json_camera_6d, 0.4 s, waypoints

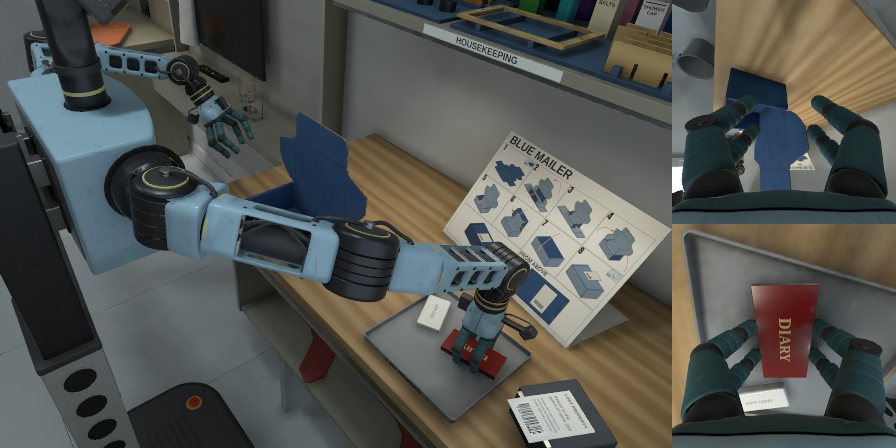R 271 248 967, -4 79 61, -61 46 -64, 53, tips 19 -33 131, 19 36 131, -19 35 131, -19 -34 131. L -257 -209 1288, 53 76 37, 38 -60 70, 55, tips 19 36 131, 19 -35 131, -19 -36 131, -19 36 131. Base. Camera 1642, 4 -79 -61
{"right": {"position": [0.271, 0.248, 0.967], "rotation": [0.789, 0.402, -0.465, -0.613, 0.459, -0.643], "gripper": 0.053, "thumb": [0.019, -0.033, 0.131], "index": [0.019, 0.036, 0.131], "middle": [-0.019, 0.035, 0.131], "ring": [-0.019, -0.034, 0.131]}, "left": {"position": [-0.257, -0.209, 1.288], "rotation": [-0.759, 0.235, 0.608, 0.376, -0.603, 0.703], "gripper": 0.055, "thumb": [0.019, 0.036, 0.131], "index": [0.019, -0.035, 0.131], "middle": [-0.019, -0.036, 0.131], "ring": [-0.019, 0.036, 0.131]}, "base": [0.000, 0.000, 0.000]}

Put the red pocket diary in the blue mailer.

{"right": {"position": [0.245, 0.193, 0.950], "rotation": [0.781, 0.407, -0.474, -0.623, 0.454, -0.637], "gripper": 0.038, "thumb": [0.019, -0.023, 0.129], "index": [0.019, 0.018, 0.128], "middle": [-0.019, 0.018, 0.128], "ring": [-0.019, -0.017, 0.128]}, "left": {"position": [-0.256, -0.209, 1.288], "rotation": [-0.759, 0.235, 0.608, 0.376, -0.603, 0.703], "gripper": 0.055, "thumb": [0.019, 0.036, 0.131], "index": [0.019, -0.036, 0.131], "middle": [-0.019, -0.035, 0.131], "ring": [-0.019, 0.036, 0.131]}, "base": [0.000, 0.000, 0.000]}
